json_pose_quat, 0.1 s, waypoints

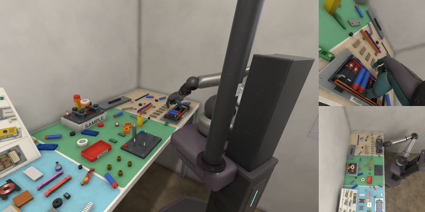R 455 -93 49, 16 -28 -95, 87 49 0, 51, tips 15 1 125, 15 90 126, 6 44 64, -10 42 57, -22 41 51. Base. Camera -301 518 487, 77 -50 -41, -52 -85 6
{"arm": {"position": [0.455, -0.093, 0.049], "rotation": [0.139, 0.497, 0.853, -0.083], "gripper": 0.051, "thumb": [0.015, 0.001, 0.125], "index": [0.015, 0.090, 0.126], "middle": [0.006, 0.044, 0.064], "ring": [-0.010, 0.042, 0.057], "little": [-0.022, 0.041, 0.051]}, "base": [0.000, 0.000, 0.000]}

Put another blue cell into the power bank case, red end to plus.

{"arm": {"position": [0.487, -0.074, 0.048], "rotation": [0.085, 0.501, 0.860, -0.050], "gripper": 0.052, "index": [0.015, 0.093, 0.126], "middle": [0.006, 0.043, 0.073], "ring": [-0.010, 0.041, 0.062], "little": [-0.021, 0.039, 0.056]}}
